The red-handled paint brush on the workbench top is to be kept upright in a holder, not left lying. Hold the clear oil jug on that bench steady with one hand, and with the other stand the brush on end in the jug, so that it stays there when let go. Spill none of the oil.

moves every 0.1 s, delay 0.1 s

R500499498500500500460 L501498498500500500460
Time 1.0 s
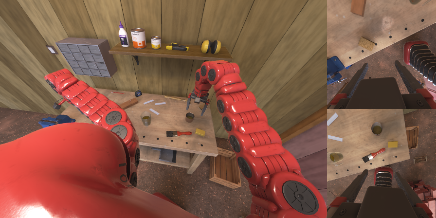C548 R547623359500600500586500450080e556558311 L373641364500600499586500449080e414568337

R500502499500502501460 L506500503502502498460
R500507499500505502460 L514503509504504495460e500502501
R500515501500510503500 L527507517507509491500e501507501
R499522502500515504500 L540511524510513486460e500504500
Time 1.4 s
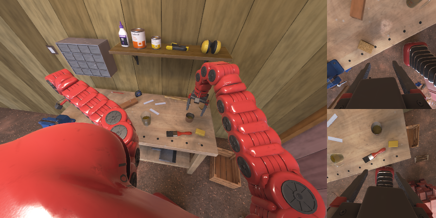C548 R547626360498600500583502444078e557560311 L378643368506600503583497445050e414570337

R499527504500518505460 L551513528513516483470e498507500
R499529505500519506500 L556514527514517481500e499507499
R499528506500519506500 L557512524515517482500e499510499
R498529504500520506500 L559512520515517481500e500515499
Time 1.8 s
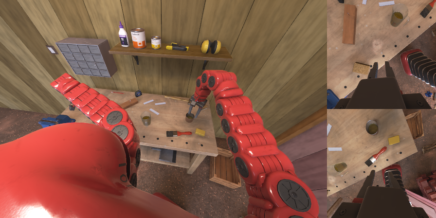C548 R546635362492600500570506428038e559564312 L394647377526595514571491430020e414571336

R498528504500520506500 L561512515514517481500e501515500
R499528505500520506500 L561511511514517481500e498514501
R500528505500519506500 L562510508514516482500
R499529505500519506500 L562510504514516482500
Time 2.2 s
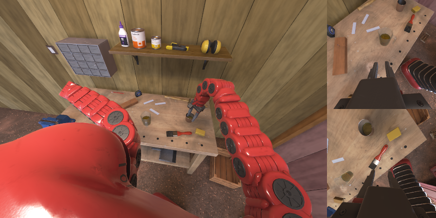C548 R546646364484599502549509413038e561571313 L417652383552583522551490415020e414576336

R498529505500519506500 L562510500513516482500
R498529505500520506500 L561510497513516483500
R499527506501520506500 L561510494512515483500
R500527505501519506500 L559508493512514484500e506524508
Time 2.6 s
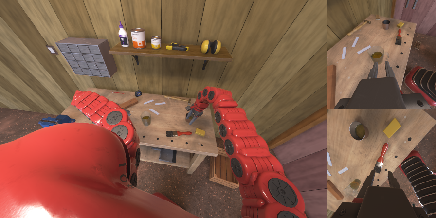C548 R545658367478597506524511404038e563579314 L439657384572566521531496405020e415582337

R501522504501516505500 L549506491510512487500e504521508
R500516502500511503500 L535504492507509491500e505517507
R499508501501506502500 L519502493504505494500e502513504
L509501495e502508502
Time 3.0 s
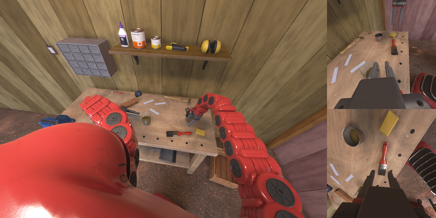C548 R544666369474596510505512401038e564585314 L456660382585551516517504401020e417590340

R500499498500501500500
hold
hold
hold
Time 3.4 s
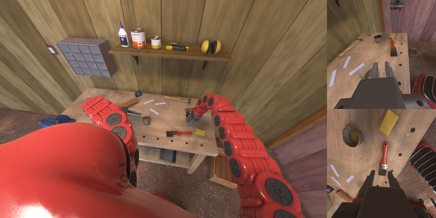C548 R545667369474596510504512401038e564585314 L457660382585550516517504401020e417591340

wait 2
R500497496 L501497497
hold
R501497496 L501497497
hold
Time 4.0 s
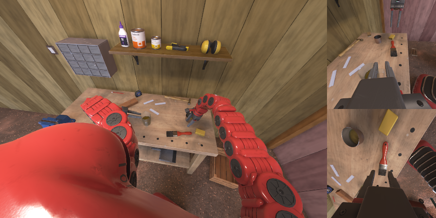C548 R545666369474596510504512401038e565585314 L457660381585550516517504401020e417590340

hold
hold
R500500498
R500504498e500509500 L500503498e500505502
R500511498e500516500 L501511498e501513501
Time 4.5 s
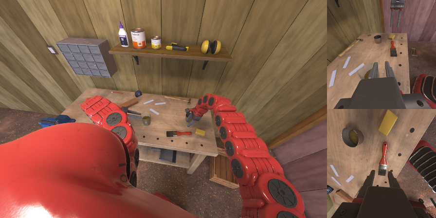C548 R545666369474596510504512401038e565584314 L457660381585550516517504401020e417590340

R500519498e500524500 L501519498e501522501
R500525498e499530501 L501525499e502529501
R500530498e499534501 L500530499e502534502
R500530498e499533501 L500530499e502533502
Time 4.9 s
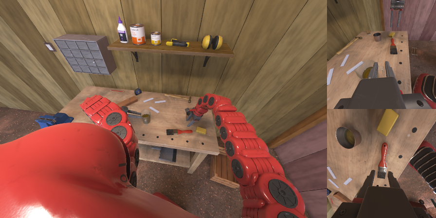C548 R545666369474596510504512401038e565583314 L457660381585550516517504401020e417588340

R500527498e499531501 L500528498e501530501
R500524498e499529501 L500525498e501527501
R500522498e499526501 L500522498e501525501
R500521498e500525501 L501521499e501524501
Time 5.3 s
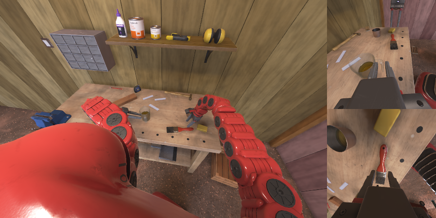C548 R545668369474596510504512401038e565585314 L457662381585550516517504401020e417591340

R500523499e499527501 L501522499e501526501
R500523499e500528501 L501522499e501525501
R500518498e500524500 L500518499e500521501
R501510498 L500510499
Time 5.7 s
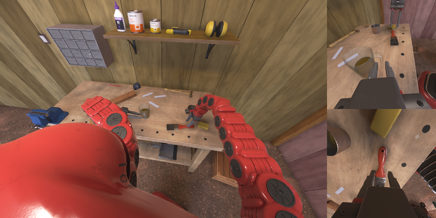C548 R545667369474596510504512401038e565584314 L457661381585550516517504401020e417590340

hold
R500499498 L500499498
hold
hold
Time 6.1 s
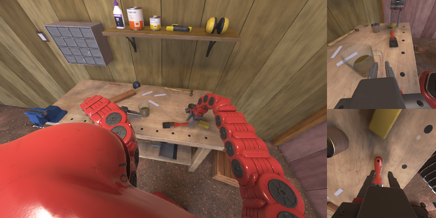C548 R545666369474596510504512401038e565584314 L457659381585550516517504401020e417590340

R500499498
hold
R495498499501500500500
R487496501502499500500
R475495504503499500500
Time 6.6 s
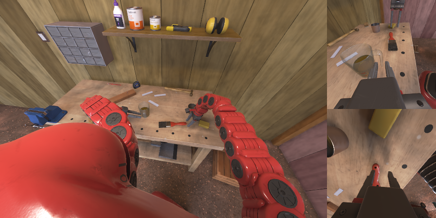C548 R543666369474596511504512401038e564584314 L457659381585550516517504401020e417590340

R465495507504499500500
R464498507504499500500
R472502504503499500500
R485503501
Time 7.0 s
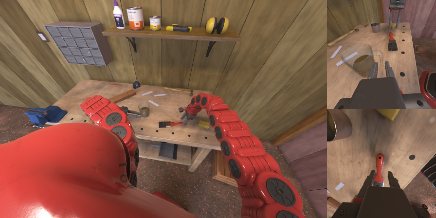C548 R532665372474595514506516402038e556583314 L457660381585550516517504401020e417590340

hold
hold
hold
hold
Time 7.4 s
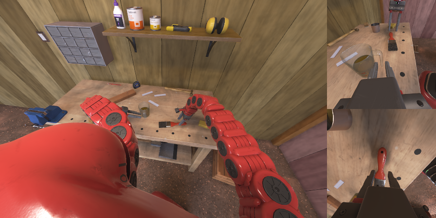C548 R529666372474595515506517402038e555584315 L457659381585550516517504401020e417590340

hold
hold
R501499499
R501499500
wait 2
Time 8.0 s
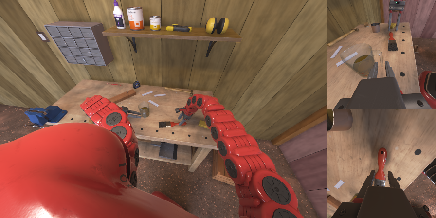C548 R529666373474595515506517402038e555584315 L457660381585550516517504401020e417590340

hold
L501499498
R499501498499503501500 L504501499
R497504499498506501500 L508503500
R495512500497509501500 L514507502
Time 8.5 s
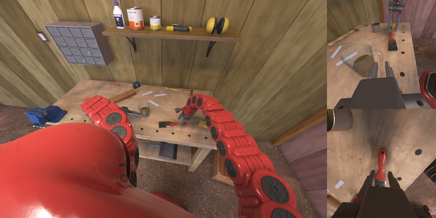C548 R529666373473595515505517402038e555584315 L458660381585550516517504401020e417590340

R494518501496511500500 L518510503501499501500
R493521501497508500500 L519510502
R494519501 L517507502
R497513500 L513505500500500500500
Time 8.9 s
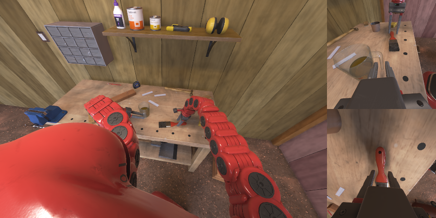C548 R527673373474596513493512401038e551590317 L463663383585550517517505402020e420591341

R499508499 L508503500
R500504498 L504501499
hold
hold
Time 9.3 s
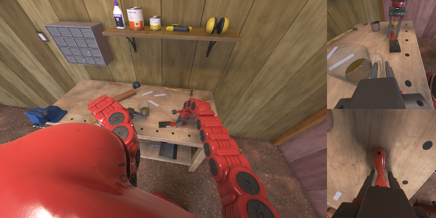C548 R526676374474596513493512401038e548595317 L467665384585550517517505402020e422593343

hold
hold
R500500499501500500462 L500498499500500500488
hold
hold
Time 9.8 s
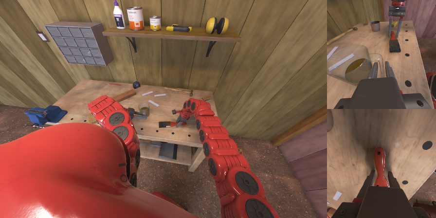C548 R526676374475596513493512401038e548595317 L467665384585550517517504402018e422593343

hold
L501499499500500500497
hold
hold
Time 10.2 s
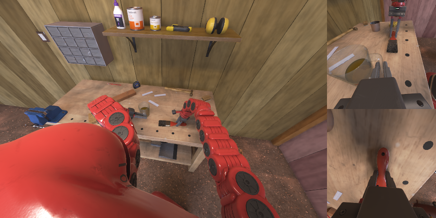C548 R526677374475596514493512401023e548596317 L467665384585550517517505402010e422593343

hold
hold
R498491500502498499500
R495481503505495497500
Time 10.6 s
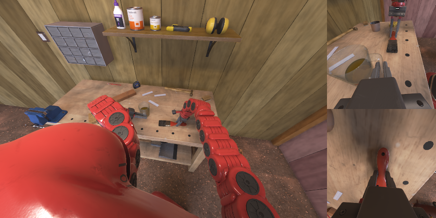C548 R526677374475596514493512401023e548596317 L467665384585550517517505402010e422592343

R491466510511489493500e496475495
R489458513516483490500e494468491
R484452518520479489500
R481450519521478487500e486475487
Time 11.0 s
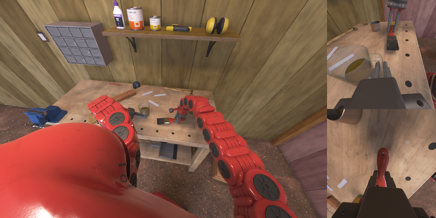C548 R523665379481595525510527404023e547587315 L467665384585550517517505402010e422593343

R475450519521478487500e485486485
R471448519521478487500e484493486
R469447520521478488500e482495489 Le502502501
R466446520521478488500e481496491 Le502502501
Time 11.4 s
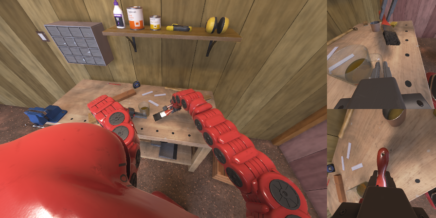C548 R513646386487588545542546422023e542579309 L467666384585550517517504402010e422593343

R464448519521478487500e479498493 Le500502501
R462448518521479487500e478500493 Le500500502
R461451518522479488500e478503495 Le500501501
R460453516522478488500e478508495 Le501502501
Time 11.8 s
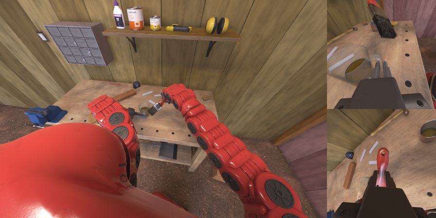C548 R500627394485576564569554451023e534577306 L467665384585550517517505402010e423592343

R460458513521478487500e477512496
R461460512521478487500e476517497
R462466509522479487500e479519497
R462471508522479488500e481521497
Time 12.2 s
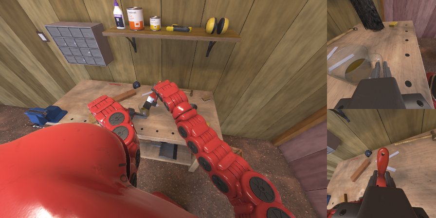C548 R484612399476560576586549488023e526581305 L467666384585550517517505402010e422593343

R464477506522478487500e485521498
R466484503522478487500e491521498
R469490500522478487500e498519498
R472498497521478487500e505516499
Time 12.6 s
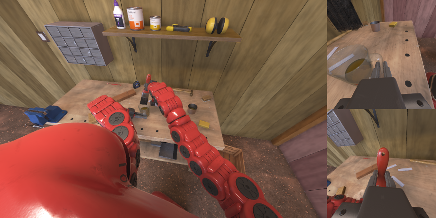C548 R471604402463543582591532525023e520588303 L467665384585550517517505402010e423592343

R476507495521478488500e511518501
R480513493520480489500e515515502
R487513493516484491500e516509503
R493511494510489494500e513504505
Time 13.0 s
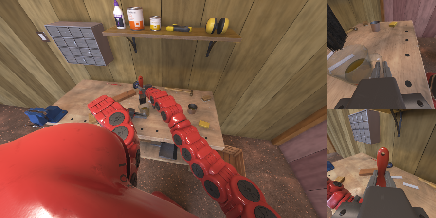C548 R462607401447529580584508553023e522595303 L467665384585550517517505402010e423593343

R499505496505494497500
R500502497
hold
hold
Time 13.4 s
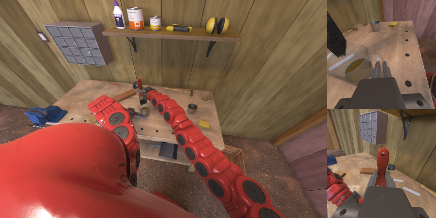C548 R461610400442526577580501560023e526596303 L467665384585550517517505402010e423593343

hold
hold
R500499497
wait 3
R500505498e496510500
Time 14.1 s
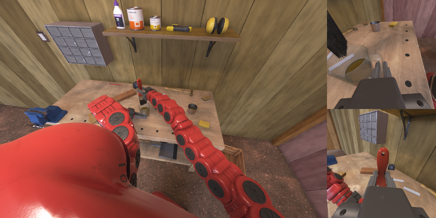C548 R461610400442526577580501560023e525596303 L467665384585550517517505402010e423593343

R500514498e493519498
R501527498
R501536498
R502540499
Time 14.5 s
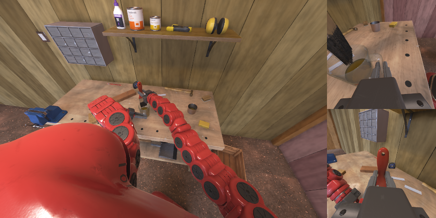C548 R461617400442526577580501560023e524602302 L467666384585550517517505402010e423593343

R501542498
R501538498
R501535498
R500529498
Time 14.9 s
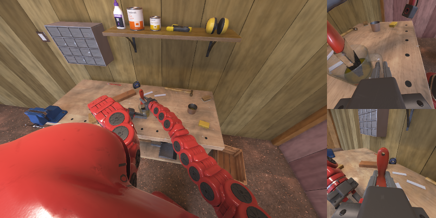C548 R461632400442526577580501560023e523611302 L467666384585550517517505402010e423593343

R500522498
R500514498
R500508498
R501503498
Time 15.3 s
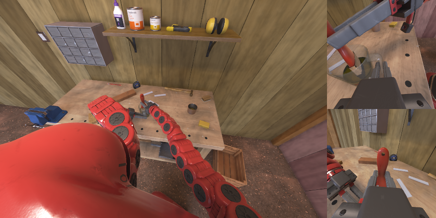C548 R461641400442526577580501560023e521619301 L467666384585550517517505402010e423593343

hold
hold
R499501498500500499500
hold
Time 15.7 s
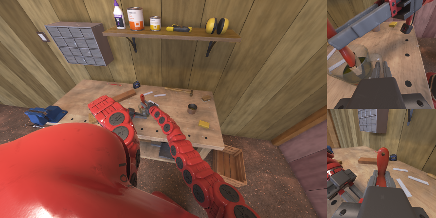C548 R461641400442525577580501560023e521620301 L467666384585550517517505402010e423593343

R500498498500500500500
hold
hold
hold
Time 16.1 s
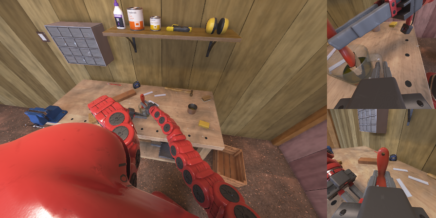C548 R461641400442525578580501560023e521620301 L467666384585550517517505402010e423593343

R501498498500500500533
hold
hold
R500498498
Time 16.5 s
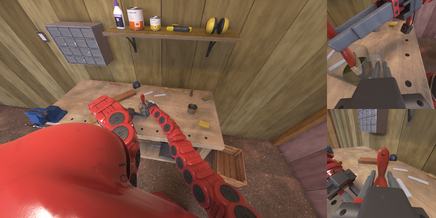C548 R461641400442525578580501560042e521620301 L467666384585550517517505402010e423593343

hold
hold
hold
hold
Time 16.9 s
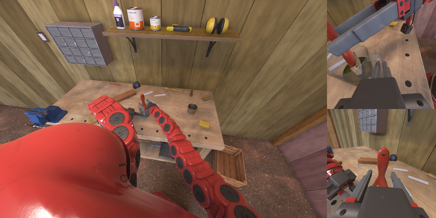C548 R461641400442525578580501560056e521620301 L467666384585550517517505402010e423593343

R502499494500500500524 L500499498500500500511
R505499489
R509495483
R514491480 L499497499
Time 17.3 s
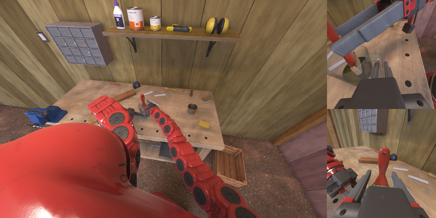C548 R462641398442526577580501560068e521621299 L467666383585550517517505402020e423593343

R516488478 L493493497
R517488478501500500500 L485489496
R516486478 L473482494
R515486478 L464476493
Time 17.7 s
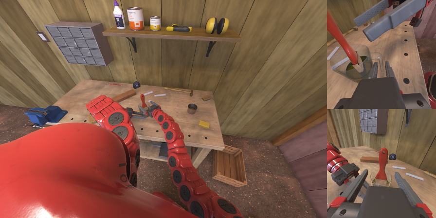C548 R468637390442526577580501559080e518627289 L463663383585550517517505402021e421592342

R514486478 L458472492
R514485479 L458471492e475489490
R514485479e494497485 L459471491e468484491
R513485480e494496487 L461472493e466483493
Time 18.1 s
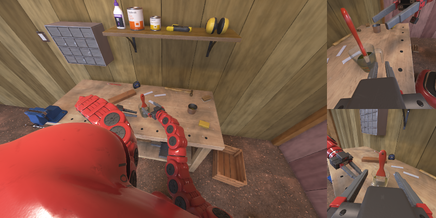C548 R474633383442526578580501559080e515629282 L448653380585550517517505402021e413587338

R511487485 L469477494e472487494
R506492489 L480484495e484495495
L491491497e492499498
R501497497 L497496499
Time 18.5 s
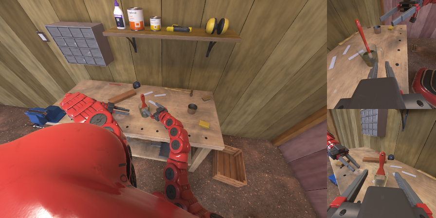C548 R478629378442525578581501559080e514628278 L438646379585550517517504402021e403581335

hold
hold
hold
hold
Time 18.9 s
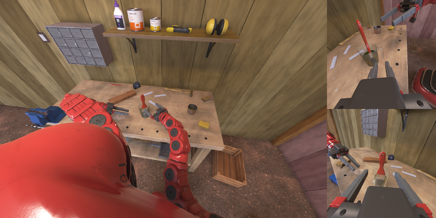C548 R478630378442525577580501560080e513629277 L437647379585550517517504402021e402583335

hold
R501498499
hold
hold
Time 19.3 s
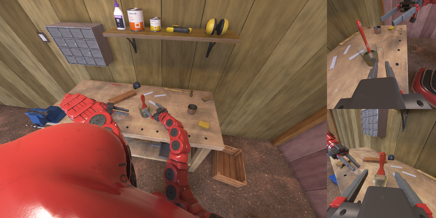C548 R478630378442525578580501560080e513629277 L437647379585550517517504402021e402583335

R500498499
hold
hold
